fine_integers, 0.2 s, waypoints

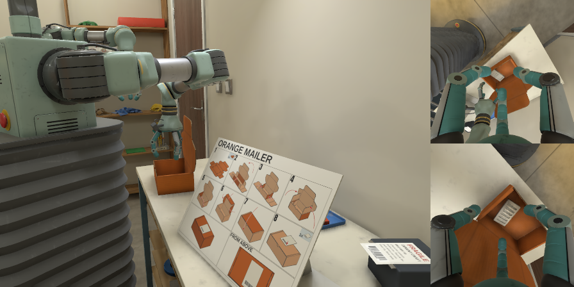R 467 5 154, -5 0 -100, 31 95 -2, 85, tips 0 -51 147, 44 25 146, -43 25 147. L 477 247 360, 0 -1 -100, 67 74 -1, 46, tips 0 31 146, 27 -15 146, -27 -16 147. Base. Camera -291 -837 451, 75 62 -23, 63 -78 -2
46686,516,15385,-4941,-30533,167,8507,0,-5077,14684,4383,2513,14650,-4350,2527,14664,47656,24691,35999,11241,29297,-130,4640,0,3096,14630,2725,-1528,14641,-2730,-1551,14675,0,0,0

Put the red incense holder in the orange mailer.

42815,-4788,18669,-3927,-30669,4,8471,0,-5053,14683,4333,2552,14665,-4363,2522,14657,47646,24626,36030,11242,29293,-123,4677,0,3107,14632,2711,-1529,14647,-2702,-1596,14685,-1,-9,-2
